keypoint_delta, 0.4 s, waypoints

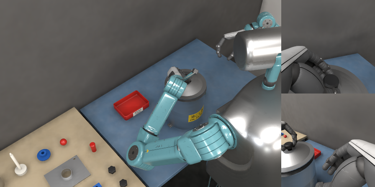R 310 997 1103, -38 75 -55, -83 -1 55, 27, tips 15 26 124, 21 68 125, 4 68 125. L 130 1019 1001, 57 71 41, 58 0 -81, 24, tips 15 -27 124, 21 -67 125, 4 -66 125. Base. Camera 1283, -5 74 67, 100 6 0

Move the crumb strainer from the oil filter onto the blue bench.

R425490448541534539526531531t500499500i500501500m500500500 L448468526478500534490500504t503476492i499516496m501507498
